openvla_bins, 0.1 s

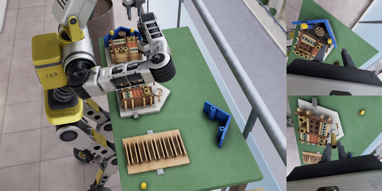R 43 -146 1386, 12 75 66, 76 -49 42, 20. L -46 -423 1654, 2 67 74, 86 -39 33, 49. Base. Camera 1112, -2 -67 -74

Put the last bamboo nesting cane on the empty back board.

107 129 123 126 142 142 0 128 128 128 128 128 128 114 128 128 128
